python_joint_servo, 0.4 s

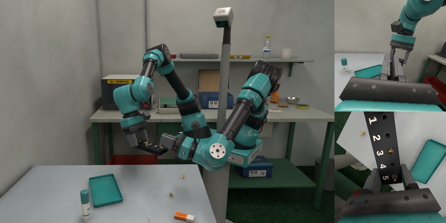R joints -20 46 78 0 57 -70, 697 -32 160, 0 34 -94, 100 0 0, 50. L joints 6 47 87 97 78 -143, 699 98 199, 34 -90 26, -93 -36 -3, 6. Camera 1369 606 526, -78 -57 -25, -60 80 1
right.servo_j([-0.343, 0.794, 1.359, 0.003, 0.991, -1.229])
right.gripper.move(0.050)
left.servo_j([0.107, 0.820, 1.514, 1.692, 1.353, -2.495])
left.gripper.move(0.006)

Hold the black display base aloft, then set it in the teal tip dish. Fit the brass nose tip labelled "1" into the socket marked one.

right.servo_j([-0.342, 0.793, 1.358, 0.009, 0.992, -1.233])
right.gripper.move(0.040)
left.servo_j([0.099, 0.833, 1.512, 1.697, 1.343, -2.499])
left.gripper.move(0.000)
